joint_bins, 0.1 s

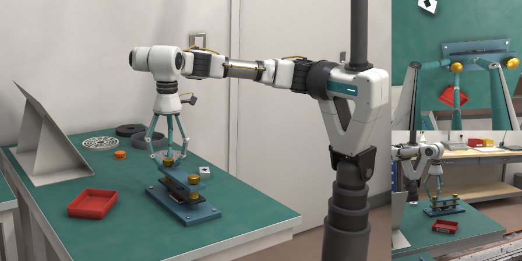R joints 106 32 -86 68 -87 101 165, 660 -148 110, 0 0 -100, 62 78 0, 39, tips 0 -26 199, 22 13 200, -23 13 200. Torso joints 255. Camera 1344 970 607, -55 -78 -30, -82 57 -1

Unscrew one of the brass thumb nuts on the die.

128 128 128 128 128 128 124 42 128 128 128 128 128 128 128 128 128 128
